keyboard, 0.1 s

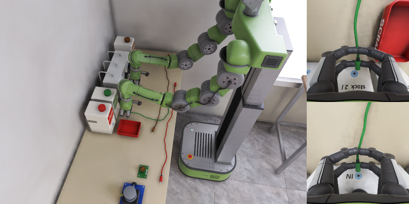R -134 1210 1090, -9 100 1, -17 0 -99, 0, tips 21 -5 130, 18 8 132, -18 11 130, -18 -12 130. L -175 1211 850, -9 100 1, -17 0 -99, 0, tips 18 4 129, 18 -5 130, -18 -11 129, -18 12 129. Base. Camera 1242, 0 79 61, 100 1 0

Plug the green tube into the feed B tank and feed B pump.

R> a4 r1 l1 L> a1 r1 w3 l1
